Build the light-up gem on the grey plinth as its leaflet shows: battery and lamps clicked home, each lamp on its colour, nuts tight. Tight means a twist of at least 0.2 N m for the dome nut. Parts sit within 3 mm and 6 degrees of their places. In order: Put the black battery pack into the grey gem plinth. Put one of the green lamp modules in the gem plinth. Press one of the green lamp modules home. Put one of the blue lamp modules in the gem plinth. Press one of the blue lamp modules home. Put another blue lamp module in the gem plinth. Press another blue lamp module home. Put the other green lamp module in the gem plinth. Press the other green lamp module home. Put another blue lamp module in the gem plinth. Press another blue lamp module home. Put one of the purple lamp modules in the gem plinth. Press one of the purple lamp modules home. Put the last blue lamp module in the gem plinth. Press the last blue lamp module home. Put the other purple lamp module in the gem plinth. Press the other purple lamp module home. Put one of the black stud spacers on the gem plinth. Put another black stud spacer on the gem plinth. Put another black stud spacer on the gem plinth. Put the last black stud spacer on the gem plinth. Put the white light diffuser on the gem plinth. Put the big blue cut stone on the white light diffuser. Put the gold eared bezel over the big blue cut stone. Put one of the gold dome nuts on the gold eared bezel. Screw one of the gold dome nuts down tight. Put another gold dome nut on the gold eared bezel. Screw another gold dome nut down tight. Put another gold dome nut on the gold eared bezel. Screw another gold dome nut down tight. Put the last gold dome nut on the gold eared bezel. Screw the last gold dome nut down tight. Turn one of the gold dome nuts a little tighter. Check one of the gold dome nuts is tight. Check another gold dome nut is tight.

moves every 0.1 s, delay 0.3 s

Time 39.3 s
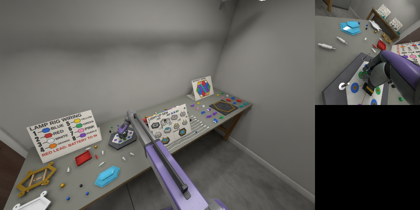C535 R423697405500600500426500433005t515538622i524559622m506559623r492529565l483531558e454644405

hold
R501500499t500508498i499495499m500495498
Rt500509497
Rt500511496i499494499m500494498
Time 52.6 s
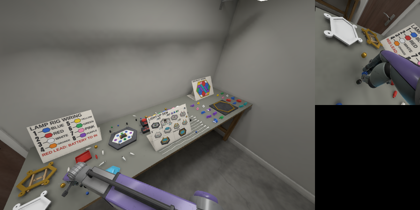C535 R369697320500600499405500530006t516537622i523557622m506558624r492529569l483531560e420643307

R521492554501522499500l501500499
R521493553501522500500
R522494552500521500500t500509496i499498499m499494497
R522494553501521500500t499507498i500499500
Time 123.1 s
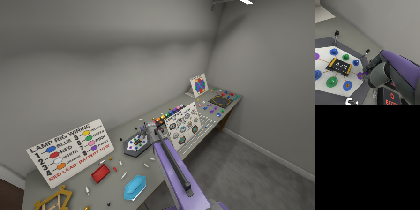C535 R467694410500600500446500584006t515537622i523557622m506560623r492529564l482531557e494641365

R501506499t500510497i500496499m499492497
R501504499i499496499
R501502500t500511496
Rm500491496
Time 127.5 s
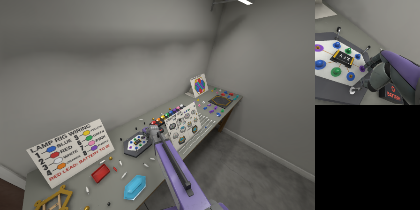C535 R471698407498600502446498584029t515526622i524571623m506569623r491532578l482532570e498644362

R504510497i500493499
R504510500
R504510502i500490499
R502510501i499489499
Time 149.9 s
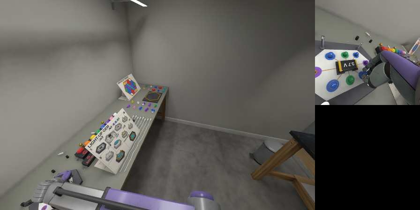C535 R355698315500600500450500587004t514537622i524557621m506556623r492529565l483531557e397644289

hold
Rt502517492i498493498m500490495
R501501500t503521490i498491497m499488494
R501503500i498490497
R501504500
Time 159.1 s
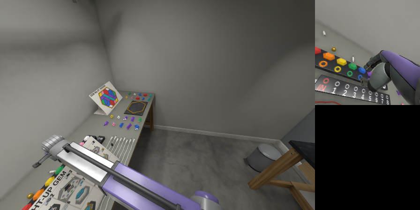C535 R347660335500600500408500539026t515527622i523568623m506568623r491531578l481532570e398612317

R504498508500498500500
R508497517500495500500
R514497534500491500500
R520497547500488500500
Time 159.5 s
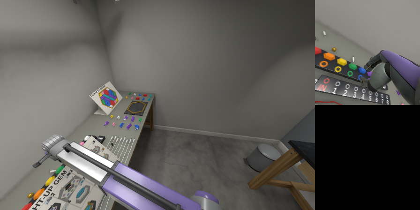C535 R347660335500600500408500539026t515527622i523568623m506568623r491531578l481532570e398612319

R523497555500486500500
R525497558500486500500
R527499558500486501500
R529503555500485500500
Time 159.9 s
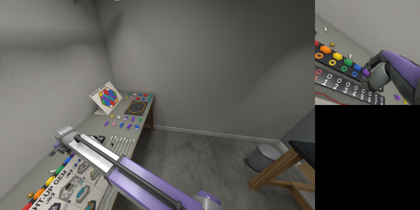C535 R351660346500600500404500529026t515527622i523568623m506568623r491531578l481532570e402611331

R533510551500484500500
R535518544500483500500
R534529530500481500500
R530537516500479500500
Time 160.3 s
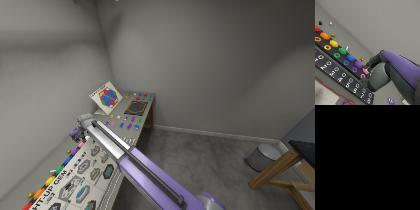C535 R362660371500600500400500507026t515527622i523568623m506568623r491531578l481532570e410611355

R523538504500478500500
R516534499500479500500
R511530496500479500500
R508528495500479500500
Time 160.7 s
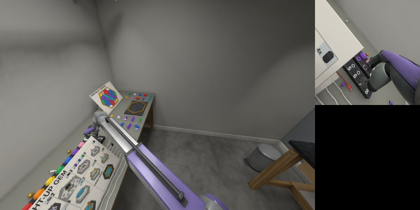C535 R374672381499600500402499481026t515527622i523568623m506568623r491531578l481532570e419620372

R506526495500478500500
R504525494500478500500
R503525494500479499500
R503525494500481499500
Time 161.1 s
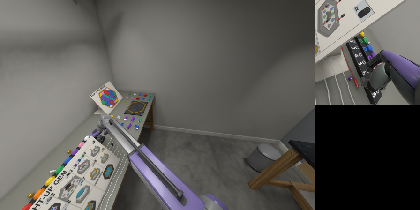C535 R378684380499600500411499454026t515527622i523568623m506568623r491531578l481532570e420632378

R502522496500485500500
R502519497500490500500
R501511498500495500500
hold
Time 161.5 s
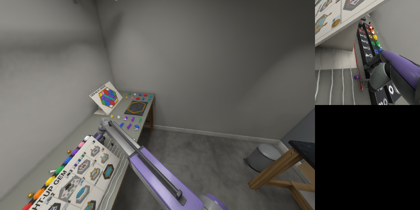C535 R379694378500600500427500432026t515527622i523568623m506568623r491531578l481532570e416640382

hold
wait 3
R501498499
hold
hold
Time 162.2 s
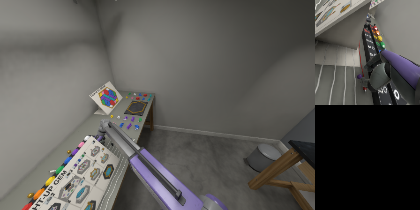C535 R379699378500600500431500427026t515527622i523568623m506568623r491531578l481532570e414645383

hold
R501499499
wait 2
R502503500
R503508501
R504514501
R503516500
R502514499
R501510499
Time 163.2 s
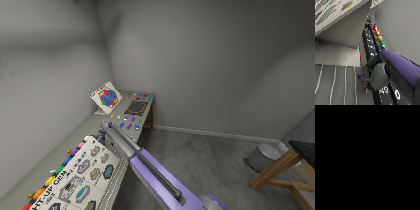C535 R379700378500600500432500427026t515527622i523568623m506568623r491531578l481532570e414647383

R501505499
hold
hold
hold
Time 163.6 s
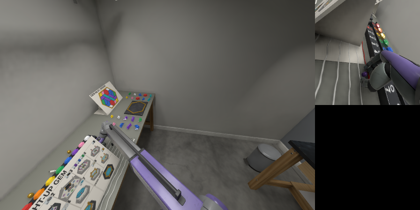C535 R380706378500600500431500427026t515527622i523568623m506568623r491531578l481532570e414652383

Rt500503500i500498500m500496500
Rt500505500i500497500m500495500
Ri500497500m500494500
Rt500504500i500497500m500494500
Rt500504500i500497500m500494500
Ri500497500m500495500
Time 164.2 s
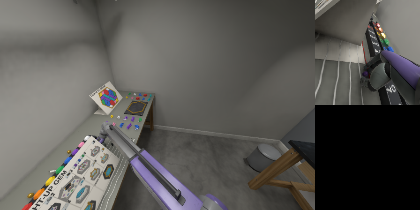C535 R380707378500600500431500427022t515529622i523567623m506565623r491531578l481532570e414652383

Rt500504500i500496500
Rt500499500m500499499
Ri500496499
Ri500496499
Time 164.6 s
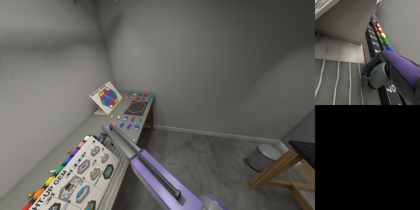C535 R380707378500600500431500427012t515533622i523563623m506559623r491531578l481532570e414652383

Rt500506499i500499500m500496499r500500499l501500500
Rt500507498r500499496l501499497
R501495500l502499496
R501489500500501500500i500499500m500495499r500499496
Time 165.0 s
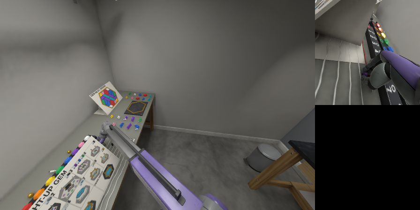C535 R380707378500600500431500427011t515532622i523558622m506558623r491531578l481532570e414652383

R503480501500505500500m500494498r500499496l501499496
R507472504500511500500r500499496l501500497
R509468506500517500500t500505499r500499496l501500497
R511468507500520500500t500506499i500499500r500499496l501500498
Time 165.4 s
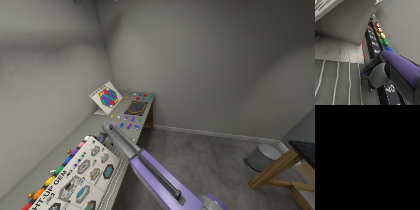C535 R380705378500600500431500427008t516535621i523559622m506558623r492530575l483531567e414651383

R511470506500521500500t500507498i500498499m499494497r500499496l501500497
R512469507500521500500t500509497m499493496r500499496l501500497
R513468506500521500500t500510496i499497499m499492496r500499496l501500497
R514465506500521500500t500511497r500500496l501500497
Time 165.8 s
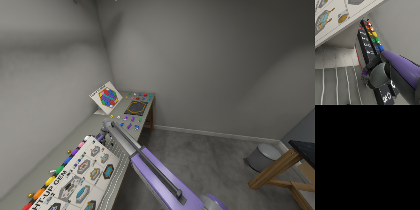C535 R382695380500600500419500442008t516535622i523558622m507557623r492529571l483531563e420642381

R515462504500521500500t500511496
R516458503500522500500i499497499r500500497
R518454499500521500500r500500497
R519450496501521500500t499510496
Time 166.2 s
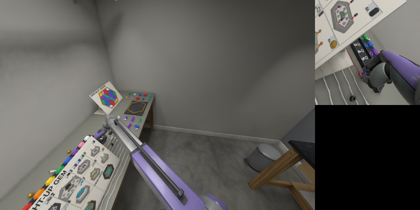C535 R387683383500600499406500467005t516536622i523557622m506556622r492528567l483530559e429631377

R520446491501520500500
R519444486501519500500
R519444482500517500500
R518444478500515500500
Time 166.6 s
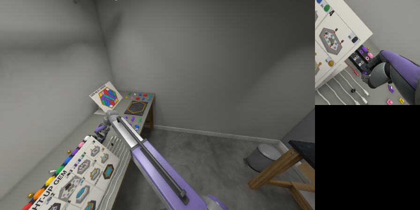C535 R393666383500600499400500495005t516537622i523558622m506556622r492528565l483531557e438616370

R518446476500514500500
R517447474500513500500
R515455476500510500500
R511467481500507500500
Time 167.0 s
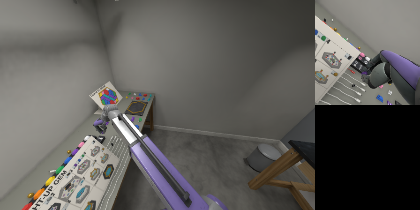C535 R400644377500600500402500519005t516537622i523558622m506556622r492528565l483531557e445599357

R506481489499504499500
R503491495
hold
hold
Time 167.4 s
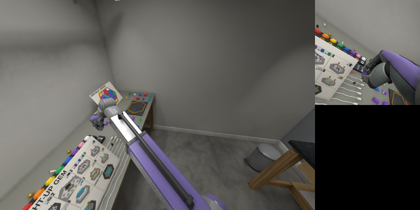C535 R405627368499600500406499533005t516537622i523558622m506556622r492528565l483531557e450585346

Rt498510497m500492497
hold
hold
B499501501
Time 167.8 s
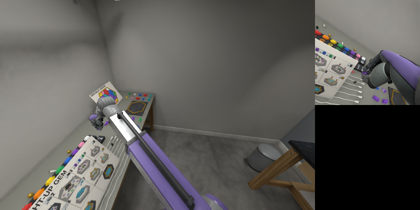C535 R406625367500600499406500535005t516537622i523558622m506556622r492528565l483531557e451583345

B495505505
B490511511
B484518516
R500499498501500500500 B479523521
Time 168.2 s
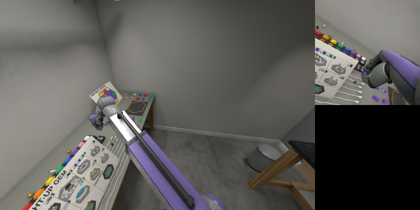C535 R406625367500600499406500535005t516536622i523557621m507556623r492528565l483531557e450583345

B474528527
Rt498511495i500498500 B469533532
B465537535
B461540539
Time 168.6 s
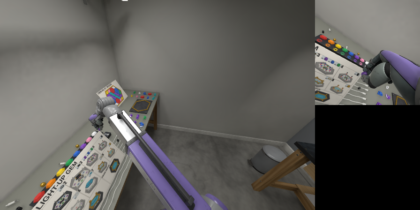C535 R406625367500600499406500535005t516536622i523557621m507556623r492528565l483531557e450583344

B459542542
R502498499 B458544543
B456546544
B455546545
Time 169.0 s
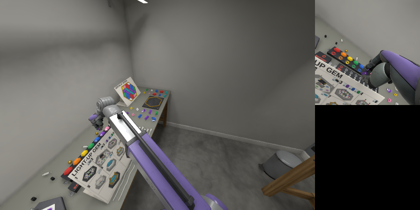C535 R406625367500600500406500535005t515536622i523557622m507556623r492528565l483531557e450583344

B457544544
B458543543
B461541540
Rt499510496m499491495 B464538537
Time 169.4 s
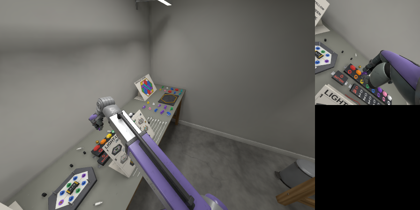C535 R406625367500600500406500535005t515536622i523557622m507556623r492528565l483531557e451583345

B468534533
B471530529
B476526525
B482520519
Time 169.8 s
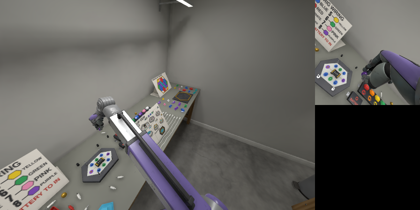C535 R406625367500600500406500535005t515536622i523557622m507556623r492528565l483531557e451583345

B487514513
B492508507
hold
hold
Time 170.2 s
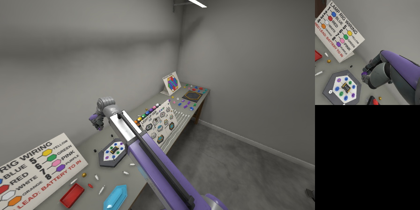C535 R406625367500600500406500535005t515536622i523557622m507555622r492528565l483531557e451583345

hold
hold
hold
hold
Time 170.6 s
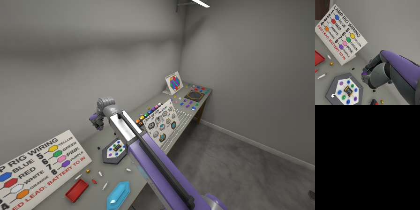C535 R406625367500600500406500535005t515536622i523557622m507555622r492528565l483531557e451583345

R501506500
R501514500
R500529500
R499541499t500511496i500499500
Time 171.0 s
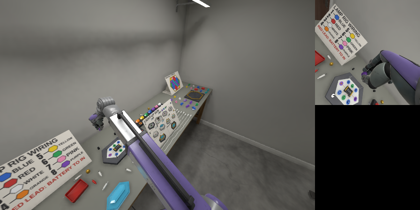C535 R406625367500600500406500535005t515536622i523557622m507555622r492528565l483531557e451583345

R499550499
R499553499
R499554500
R498554500
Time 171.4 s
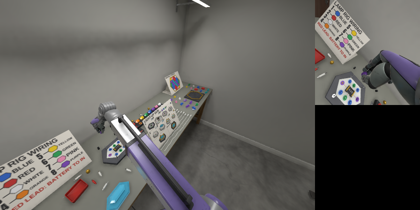C535 R405633367500600500406500535005t515536622i523557622m507555622r492528565l483531557e450591344

R498554500
R499555499
R499555499
R499553499500501501500
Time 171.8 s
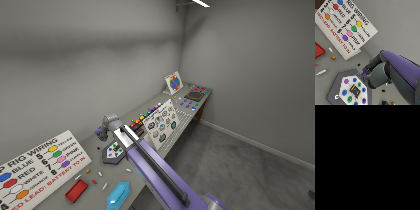C535 R404656367500600500406500535005t516536622i523557622m507555622r492528565l483531557e450609344

R499551500
R499548500
R500538500
R500524499
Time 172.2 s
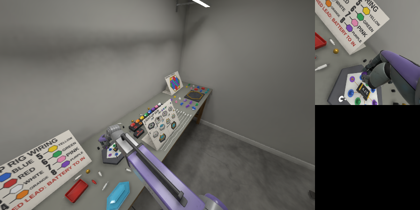C535 R403678367500600500406500535005t516536622i523557622m507555622r492528565l483531557e449627344

R501511499
hold
hold
hold
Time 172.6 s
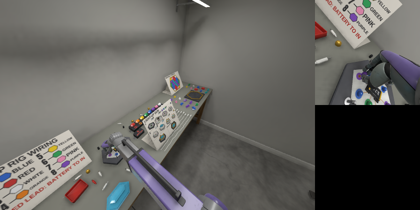C535 R403693367500600500406500535005t516536622i523557622m507555622r492528565l483531557e449640344

hold
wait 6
R500503500
R499507500501500499500
R499508501
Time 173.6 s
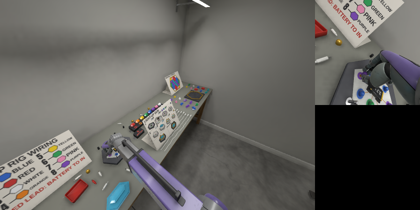C535 R403695367500600500406500535005t516536622i523557622m507555622r492528565l483531557e449641344

R499506500
R501504500
R501503500
R501502500
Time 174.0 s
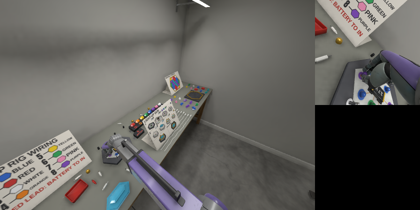C535 R402697367501600501406500535005t516536622i523557622m507555622r492528565l483531557e448643344

hold
hold
hold
Rt500515494i500498499m498491496r499501498
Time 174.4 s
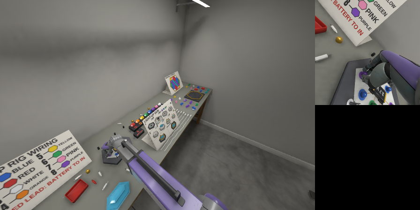C535 R402698368501600501406500535005t516536622i523557622m507555622r492528565l483531557e447644344

R501501500t500516493i500497499m498490495
R501502500t500518493i499496499m499489495
R501504500t501520492i499494498m500488495
R501505500i498491498m500489495
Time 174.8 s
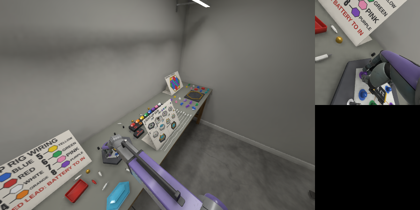C535 R402698367501600501406500535005t516536621i524557622m506555622r492529564l483531557e447644344

R501507500t500519492
hold
Rt498517493i498493498m499491495
R500502500t498514495i499496499m500493497
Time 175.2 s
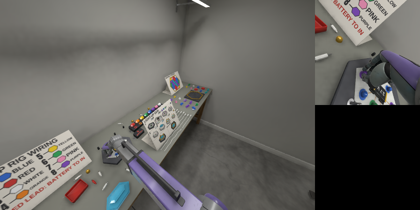C535 R402699368501600501406500535003t517538621i524558622m506553622r492529564l483531557e447645344

R500500500t497513495i499497499m500494497
R500499500t498512496m500495498
R501498499t497511496m500495498
Ri499497499m500496498
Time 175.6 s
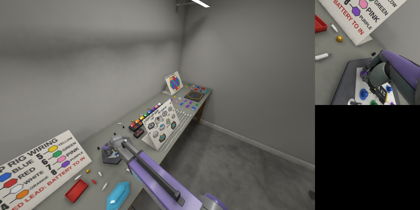C535 R402699368501600501406500535003t517537621i524557622m506553622r492529564l483531557e447645344

Rt497510496i499498499
Rt497509497m500496498
hold
Rt498514495i499494499m500493497l500500501
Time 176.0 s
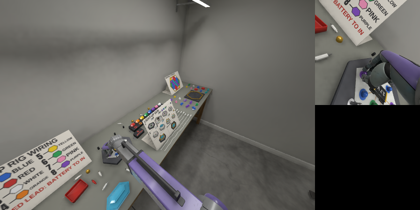C535 R402699367501600501406500535004t516537622i524557622m506553622r492529564l483531557e447644344

Rt499507497i500497499m500496498r500500499
R500499500500501500500t501500500i500501500m499500500r500500501l501500500
Rt500499500i500501500m500501500r500500501l501500500
Ri500503500r500500499
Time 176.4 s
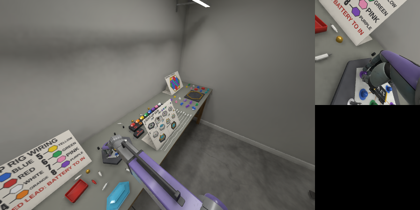C535 R402699367501600501406500535004t516537622i524557622m506554622r492529564l483531557e447644344

R501496500500499500500t500500499m500502500r500500499
R501489500t500499500m500502500
R506485500t500495499i500505500m500506500r500500501l500500501
R516486500t499492500i500510501m500512500r499501505l500501505
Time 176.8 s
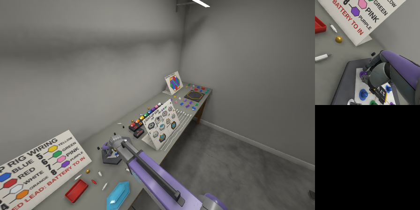C535 R402699367501600501407501536007t516535622i524559622m506555622r492529565l483530557e447644344

R519493500r499501506l500499507
R514502500m501507501l500501509
R507509499r500501503l500501504
R504511499r500501503l500501503
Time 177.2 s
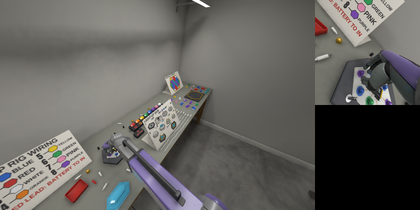C535 R405694368501600501406501535021t516529622i524567622m506564622r492529568l483531559e450641344

R504511499i500499500m500501500r500501503l500501502
R505513499r500501503l500501502
R503513500r500501503l500501502
R501510500499500499500i499496500l500501502
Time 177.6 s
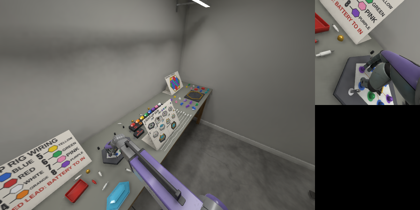C535 R408697368500600501406500535028t515526622i524571623m507568623r492530573l482531565e453642344

Rr500500502l500501504
R502510498i499496500
R504510498i500496500l500500502
R506510499
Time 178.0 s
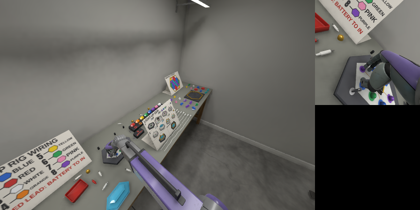C535 R407698368498600500407498536028t515526622i524571623m506569623r492531577l482532568e453644344

R505510501l500500501
R503510502i500493499
R501510502i499492499
R501510500i499491498
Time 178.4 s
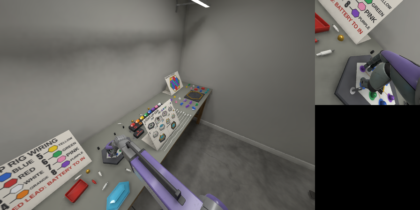C535 R408698368498600501407497536029t515526622i524573624m506569623r492531578l482532570e454644344

R501508499
R501504499
R500500500i498491499
R500497500
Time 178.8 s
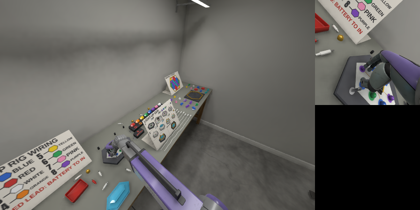C535 R408698368497600500407498536029t515526622i524571623m506569623r492531578l482532570e454644344

R500493500i499492499
R501488500
R501487499i500501500
R501491500i501505501
